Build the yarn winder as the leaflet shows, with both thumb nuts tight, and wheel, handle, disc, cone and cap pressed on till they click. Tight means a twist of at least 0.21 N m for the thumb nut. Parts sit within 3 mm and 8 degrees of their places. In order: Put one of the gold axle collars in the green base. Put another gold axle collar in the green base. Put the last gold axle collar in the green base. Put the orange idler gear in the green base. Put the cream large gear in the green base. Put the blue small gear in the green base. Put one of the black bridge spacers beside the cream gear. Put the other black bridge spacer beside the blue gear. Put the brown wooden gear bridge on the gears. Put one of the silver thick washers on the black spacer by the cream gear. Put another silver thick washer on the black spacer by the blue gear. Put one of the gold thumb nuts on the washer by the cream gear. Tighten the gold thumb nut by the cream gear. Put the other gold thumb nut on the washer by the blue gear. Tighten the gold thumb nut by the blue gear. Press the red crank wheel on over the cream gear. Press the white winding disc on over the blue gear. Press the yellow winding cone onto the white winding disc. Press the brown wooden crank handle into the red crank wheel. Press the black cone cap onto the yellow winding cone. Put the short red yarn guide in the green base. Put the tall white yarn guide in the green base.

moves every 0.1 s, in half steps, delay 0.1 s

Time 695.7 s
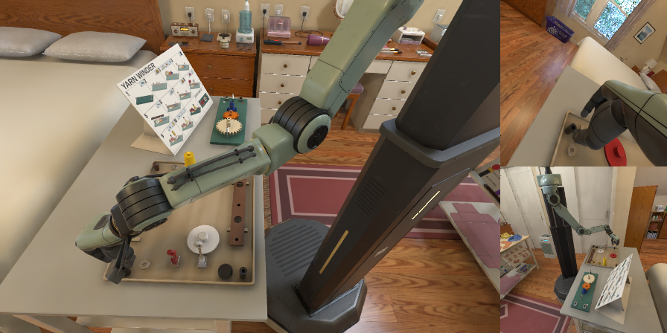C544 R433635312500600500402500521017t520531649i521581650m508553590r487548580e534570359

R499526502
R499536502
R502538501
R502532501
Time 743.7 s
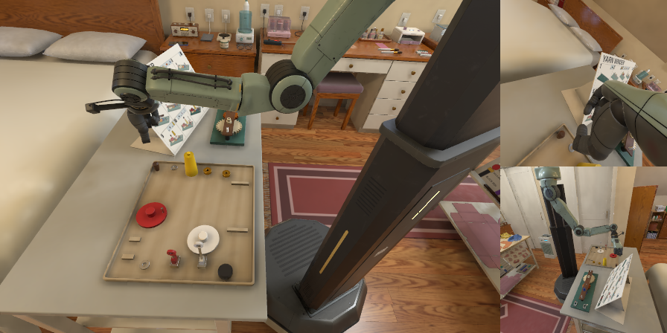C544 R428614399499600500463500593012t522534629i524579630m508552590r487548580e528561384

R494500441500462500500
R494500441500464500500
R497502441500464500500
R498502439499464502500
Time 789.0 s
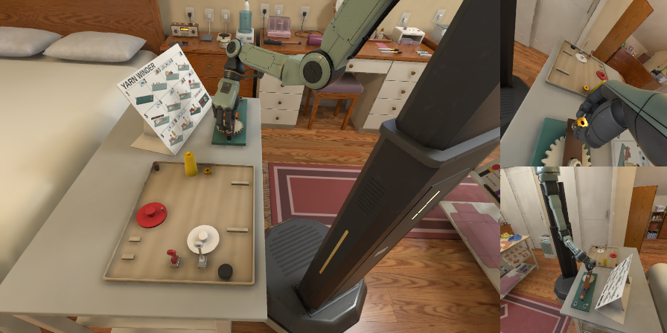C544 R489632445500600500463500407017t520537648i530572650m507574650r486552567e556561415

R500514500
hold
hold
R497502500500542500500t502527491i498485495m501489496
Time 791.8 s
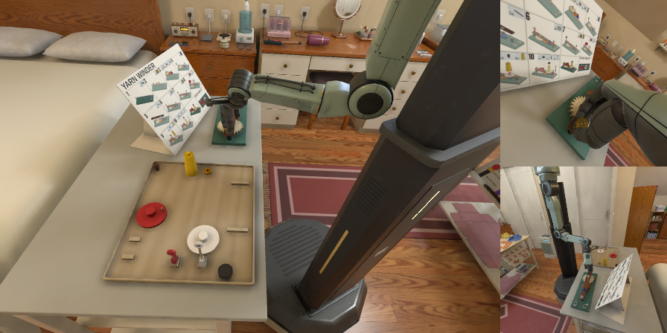C544 R489634445499600500484500599018t518535648i531570650m508575650r486552567e580567391

R496502502498582499500t506521494i498491497m499490496
R496502502498588499500
R494502501500592497500
R496502502500592497500t503510498i499495499m500495499
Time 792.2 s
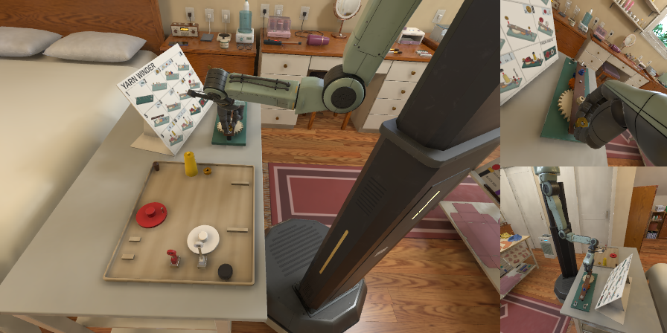C544 R489634445499600500543501590018t519536648i531571650m508575650r486552567e562565395

R496502502498590499500t500499500i500499500m501500500
R496502502498574499500i500500499
R496502502498540499500t500499500m500500499
Rt500499500i500501500m500499500
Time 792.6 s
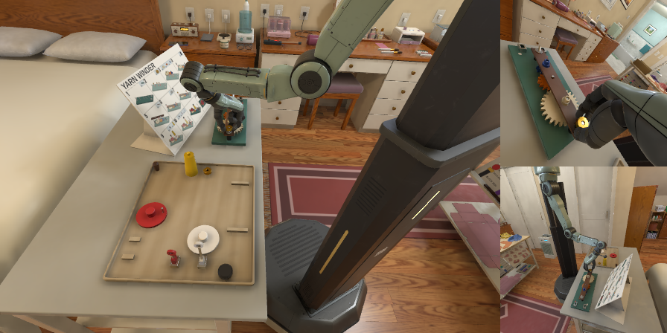C544 R489634445500600500589500546021t519535648i532572650m509577651r486552567e544560402

Rt500498500i500502500m500500499
Rt500496500i500504501m500501500
R498500499500486500500t500497500i499503500m500501499
R498502499500450500500t501495500i499508500m500504499r500498504
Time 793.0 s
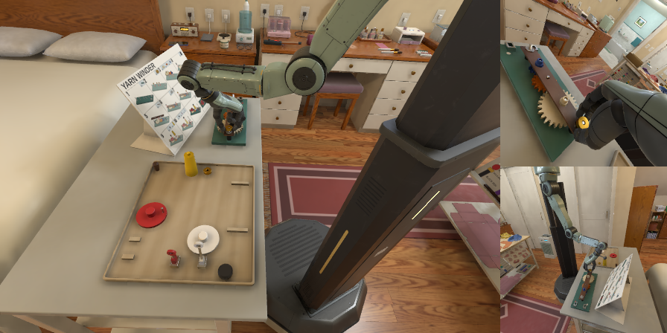C544 R489634445500600500591500541025t518533648i532574650m509579650r486552567e542559403

R500500500500420500500t501498500r500497507
R501498498502410501500t501499500r500497508
R501500498502406501500t500501500r500499507
R501502498502410501500m500499500r500500505
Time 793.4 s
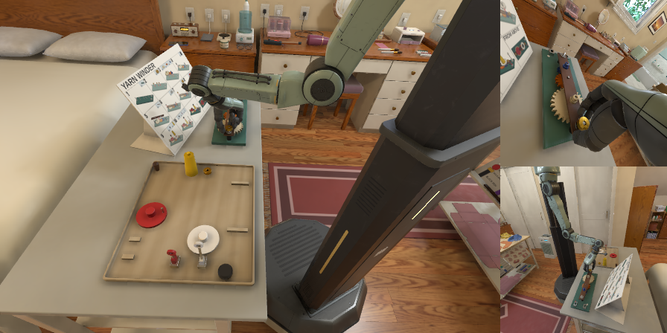C544 R488634445500600499558500581034t519529648i531582650m509583649r487549574e556564397

R501500498502414501500r500500504
R501500498500420503500
R501500498500430503500
R501500498500436503500
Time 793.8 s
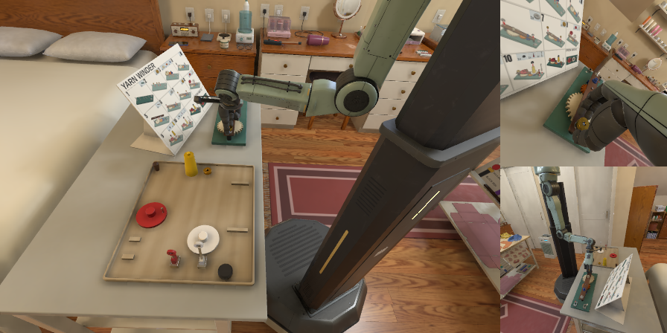C544 R488635445501600499496501600033t519530648i531582650m509582649r487548579e575567392

R501500498500440503500
R500500500502446501500
R502500501502452501500
R503500500500454503500
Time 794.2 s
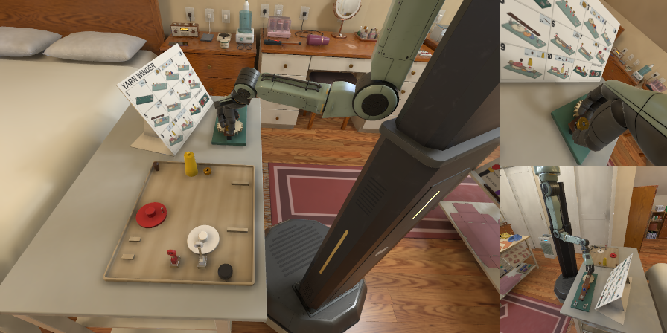C544 R488635445501600500452501588033t519530648i531582650m509582649r487548580e585567389

R501500498499456502500
R500500500499456502500
R503500500499456502500
R503500500500456500500
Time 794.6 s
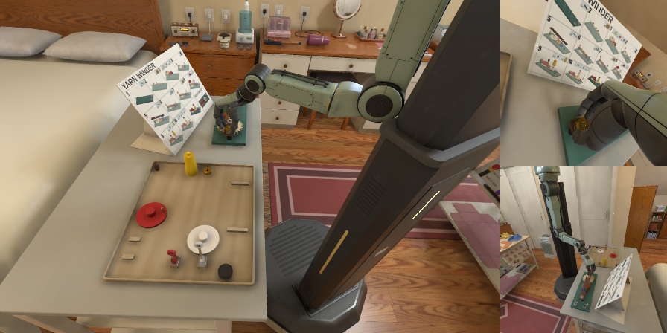C544 R488635444501600500425501566033t519530648i531582650m509582649r487548580e588567386

R502500501500456500500
R500500500500456500500
R500500500500456500500
R500500500499452502500
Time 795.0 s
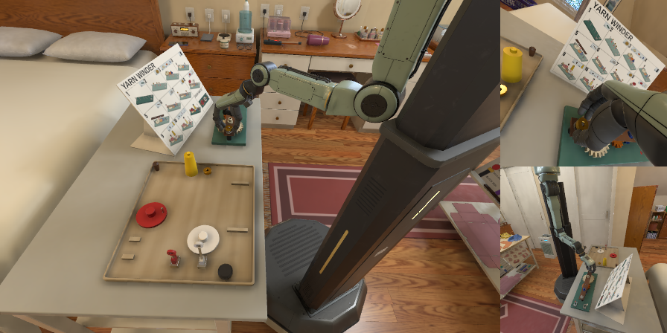C544 R489635444501600500407501537033t519530648i531582650m509582649r487548580e586567386

R502500501499450502500
R502500501500450500500
R502500501500444500500
R502500501500436500500
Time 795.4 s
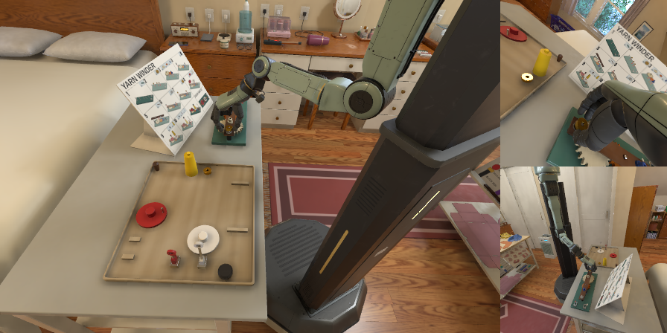C544 R489635444500600500400500500033t519530648i531582650m509582649r487548580e580567390

R502500501500432497500
R502502501500424497500
R502500501498416499500
R502500501498410499500t500502500i500497500m500498501
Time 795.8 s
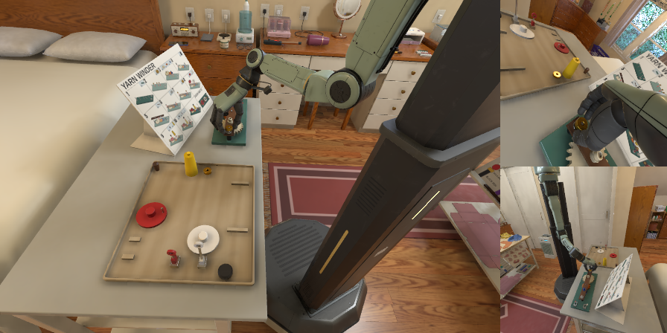C544 R489635444499600501414500449033t519530648i531582650m509582649r487548580e570566401

R500500503500404497500i500498500m499500500
R500500503500402497500t500499500i500499500
R499498502500404497500t500502500i500497500m500497500
R500498500501418496500t500504500i500495500m500495500
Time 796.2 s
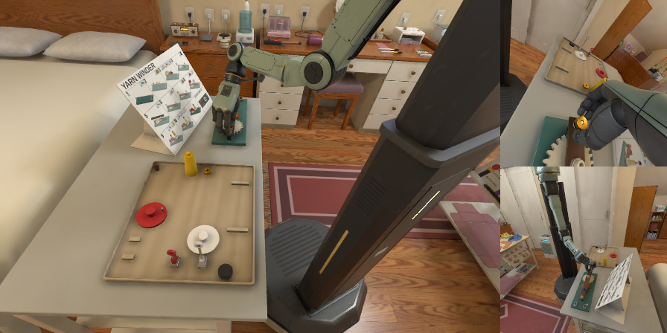C544 R489635445498600500469500405030t519531648i531580650m508581649r487548580e554561416

R501498498501486496500i500495500
R501500498500558497500t500504500i500494500m500495500
R504500498498590499500t500499500i500499500m500496500
R503500497500598500500t501502499i500498499m500499500
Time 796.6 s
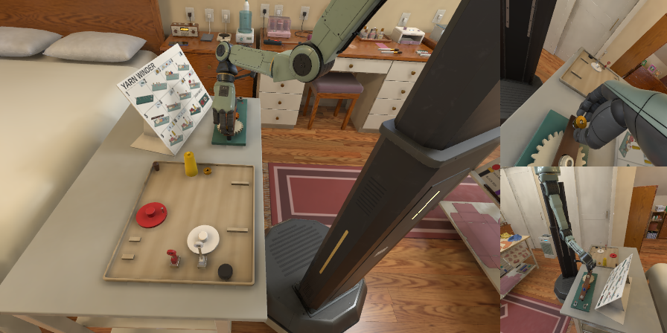C544 R489635445500600500481500402023t519534649i531576650m508576650r487548580e551559418

R498502499500598500500t502515496i499493497m500496497r500500498
R498502499500594500500t503527492i498487496m500491496r500500496
R500502497500590500500t504533489i497486496m499488495
R498500496502582501500t505531489i497487496r500500496
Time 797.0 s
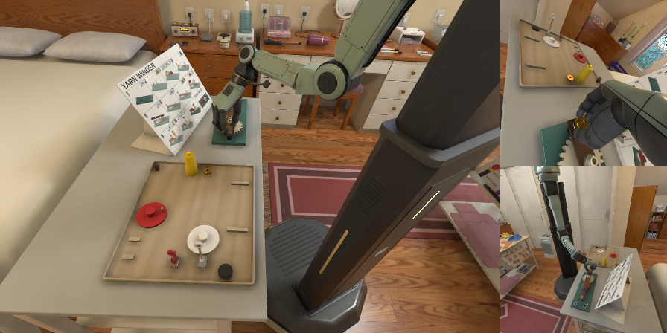C544 R489635445501600499421500439020t518535648i531573649m508574648r487548578e567565405

R498500496502574501500t506532489i497486495m499489495r500500497
R497500497502568501500r500500497
R497500497502560501500t506531489r500501497
R497500497502552501500t506530489m500490496r500501497
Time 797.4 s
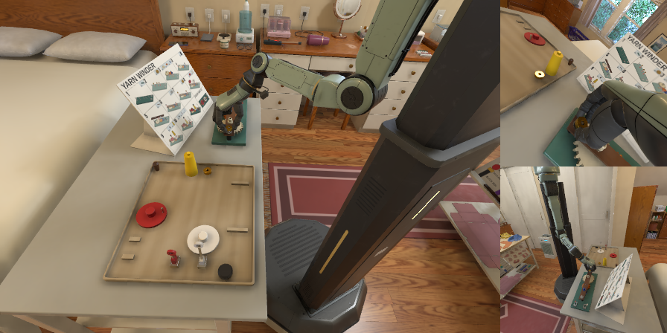C544 R489635445501600499400500492018t518535648i530573650m507573648r487548573e578567392

R495500496502552501500
R495500496502550501500t506528490i499487495m500491496r500501497
R494500498502548501500i499488496
R494500498500546500500t506527491r500501498
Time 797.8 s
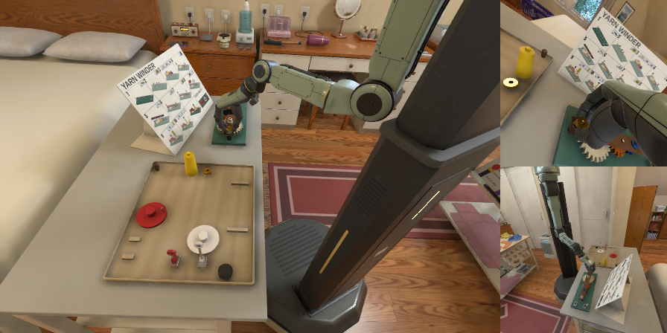C544 R489635445500600499405500531019t517535648i530573650m508573649r487549570e585567386

R494500498500544500500r500502498
R494500498503544500500
R494500498503546500500
R494500498502546501500
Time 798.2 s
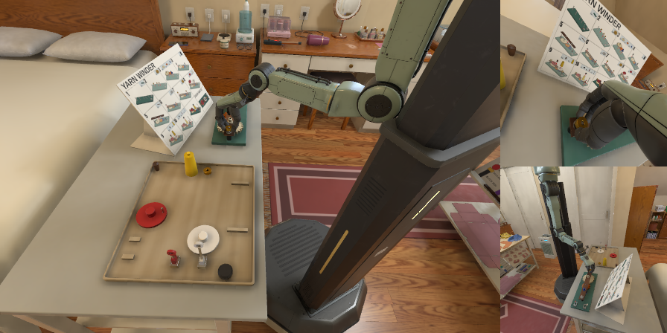C544 R489635445501600500421501561019t517535648i531572649m508573649r486552567e588567386

R494500498500544500500
R493500499500546500500
R493500499502548501500t508528491
R493500499502552501500
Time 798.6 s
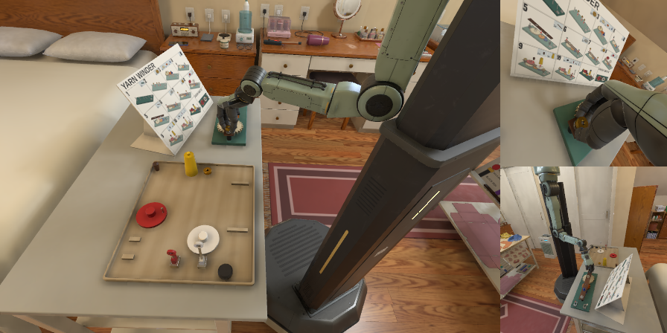C544 R489635445501600499447501585019t517535648i531572650m508574649r486552567e587567388

R494500501500558500500
R493500499500562500500
R492500501501568498500
R493500502501578498500
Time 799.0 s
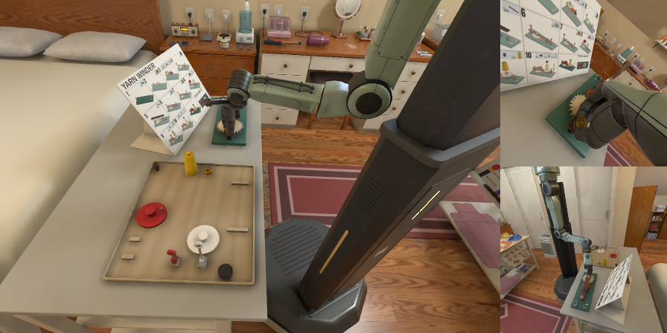C544 R489635445500600500487500599019t518536648i531573650m508574649r486552567e579567391

R493500502500584500500
R493500502500590500500
R495500503501594498500t506520494i498490497m500492497
R495500503500592497500t502507498i499497499m500497499
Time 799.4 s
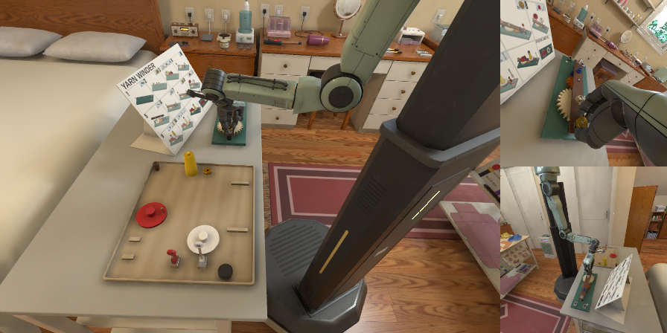C544 R489635445499600500548501588019t518536648i531573650m508574649r486552567e561565395

R495500503498590499500t500499500i500500499m499500500
R496500505500564500500i500501500m500501500
R497500503501528498500t500499500
Rt500499500i500501500m500500499
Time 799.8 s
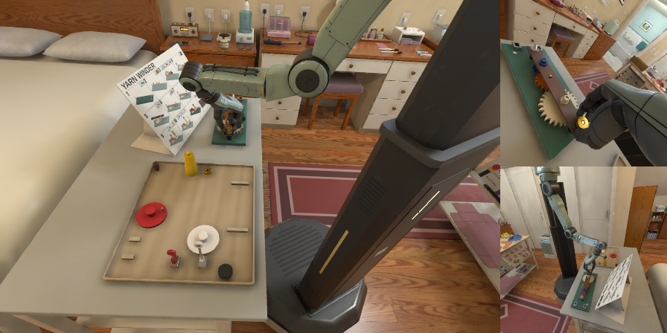C544 R489635445500600500590500544022t517534648i531575650m507576649r486552567e543560402

R497498500500500500500t500497500i500502500m500501499
hold
Rm500501500
hold
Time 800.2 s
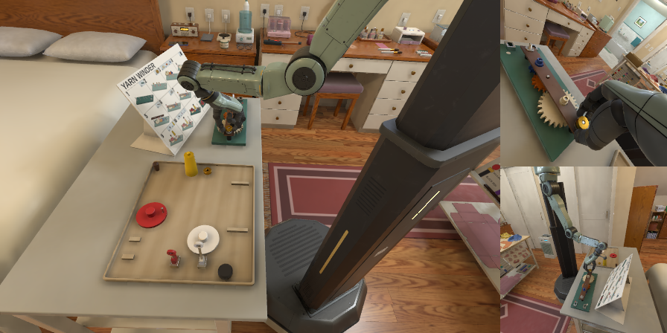C544 R489635445500600500591500541027t517532648i531577650m508579649r486552567e542559403

R500500500500488500500t501498500i500504500m500503500r500499502
R500500500500454500500i500505500m501504500r500498506
R500500500500424500500t502499500m501504500
R501500498502410501500m500501501r500499506
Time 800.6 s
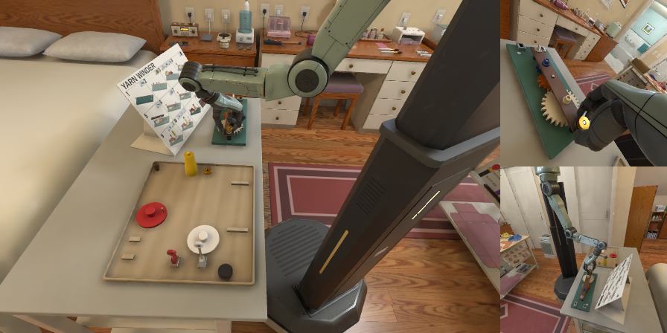C544 R488635446500600500583500555031t518530648i531580650m508581649r487551569e546561401

R503500497502406501500r500499506
R503500497502408501500r500499506
R500500497502414501500r500499504
R500502500502418501500
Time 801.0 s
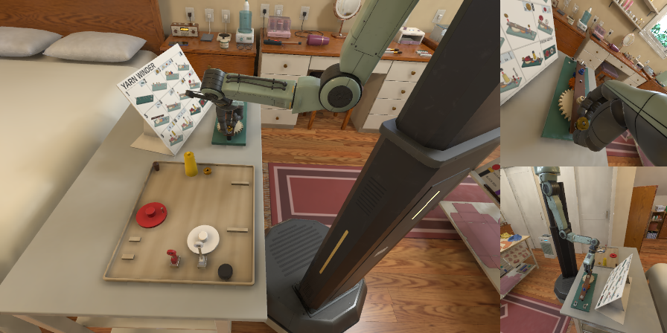C544 R488635445501600499529500596033t519530648i531582650m508582650r487549577e566566394

R500500500500428503500
R501500498500436503500r500500501
R501500498500440503500
R501500498500444503500
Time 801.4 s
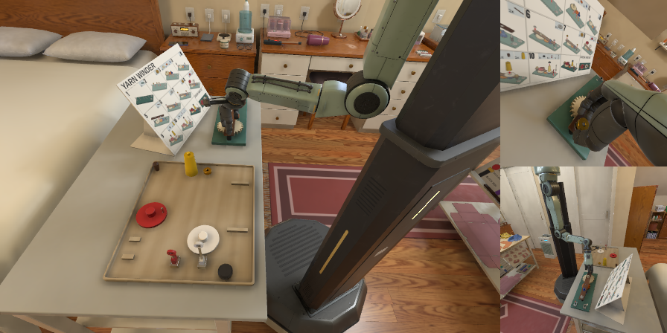C544 R488635445501600500473501596033t519530648i531582650m508582650r487548579e581567390

R503500500500450503500
R503502500500454503500
R501502498500456500500
R500500500500456500500
